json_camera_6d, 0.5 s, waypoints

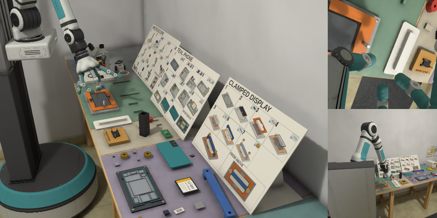R -303 -93 1551, 38 91 16, -20 26 -95, 39, tips 0 -28 146, 110 -35 132, 16 22 146, -16 22 146, -112 -36 130. Base. Camera 747, -1 -89 -46
{"arm": {"position": [-0.303, -0.093, 1.551], "rotation": [0.903, -0.326, -0.281, -0.202, 0.255, -0.946], "gripper": 0.039, "thumb": [0.000, -0.028, 0.146], "index": [0.110, -0.035, 0.132], "middle": [0.016, 0.022, 0.146], "ring": [-0.016, 0.022, 0.146], "little": [-0.112, -0.036, 0.130]}, "base": [0.000, 0.000, 0.000]}

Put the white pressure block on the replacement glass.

{"arm": {"position": [-0.295, -0.056, 1.513], "rotation": [0.850, -0.477, 0.222, 0.178, -0.135, -0.975], "gripper": 0.044, "thumb": [0.000, -0.030, 0.147], "index": [0.112, -0.036, 0.130], "middle": [0.017, 0.024, 0.146], "ring": [-0.017, 0.025, 0.146], "little": [-0.113, -0.036, 0.129]}, "base": [0.000, 0.000, 0.000]}
